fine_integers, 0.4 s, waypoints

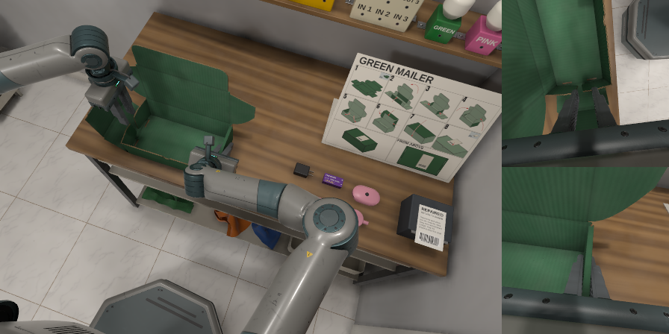R 707 14 744, 75 8 -65, 10 -99 0, 9. L 620 286 858, 0 0 -100, -100 -9 0, 28. Base. Camera 280 -209 1659, 39 13 -91, 41 -91 5
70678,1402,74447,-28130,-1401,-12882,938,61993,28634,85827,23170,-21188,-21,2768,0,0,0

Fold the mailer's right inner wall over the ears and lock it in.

71135,1231,72379,-27712,-1293,-13864,753,62172,28677,85723,23159,-21178,-50,2768,0,-1,-1
